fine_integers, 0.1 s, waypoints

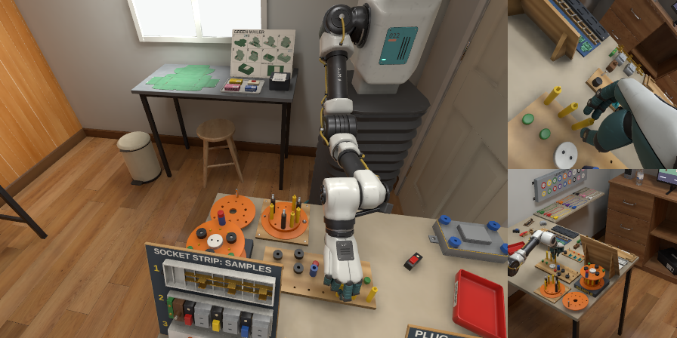R 655 -216 73, 0 0 -100, 100 8 0, 19, tips 15 30 125, 24 64 126, 6 64 126, -10 40 66, -21 39 60. Base. Camera 954 -385 685, -76 -7 -65, -6 100 -4
65537,-21587,7311,21354,23041,42,1939,1462,2974,12470,2412,6378,12560,629,6449,12559,-972,4020,6570,-2107,3869,5986,0,0,0

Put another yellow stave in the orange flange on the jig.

65556,-21625,7252,21561,22936,-51,1961,1478,2962,12470,2410,6385,12559,627,6481,12559,-988,3925,6456,-2079,3867,5987,-40,-34,-4
